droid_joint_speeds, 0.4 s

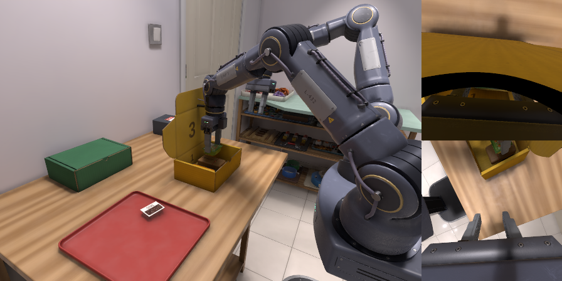R joints 18 21 19 93 -12 67 -65, 468 -229 980, 0 27 -96, 94 -34 -9, 41. L joints -32 63 -10 61 -10 66 32, 560 -46 867, 0 0 -100, 0 -100 0, 66. Torso joints 469. Base. Camera 190 683 1226, 43 -82 -38, -88 -48 4

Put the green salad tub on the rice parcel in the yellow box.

[0.00, 0.00, 0.00, 0.00, 0.00, 0.00, 0.00, 0.63, 0.03, 0.11, 0.00, 0.02, 0.00, -0.13, 0.00, 0.28, 0.000, 0.000, 0.000, 0.000]
